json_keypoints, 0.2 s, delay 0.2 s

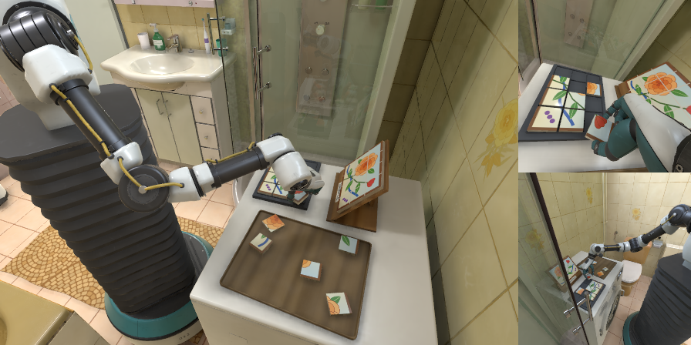R 481 -407 58, -5 21 -98, 95 30 2, 29, tips 15 16 124, 15 73 125, 7 45 63, -10 43 56, -22 42 51. Base. Camera 108 -892 674, 34 67 -66, 88 -48 -4
{"arm": {"points": [486.2, -431.5, 175.3, 457.5, -413.7, 57.6, 503.8, -399.3, 58.5], "thumb": [15.4, 15.8, 124.4], "index": [14.5, 73.5, 125.2], "middle": [6.6, 45.3, 62.7], "ring": [-9.9, 42.7, 55.9], "little": [-21.9, 42.0, 50.9]}, "base": [0.0, 0.0, 0.000]}

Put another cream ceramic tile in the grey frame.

{"arm": {"points": [518.3, -410.0, 161.6, 487.3, -399.1, 45.0, 512.7, -377.9, 44.9], "thumb": [16.4, 31.1, 122.3], "index": [16.9, 59.1, 122.2], "middle": [6.6, 44.5, 63.2], "ring": [-10.0, 42.9, 55.8], "little": [-21.2, 41.3, 51.5]}, "base": [0.0, 0.2, 0.000]}
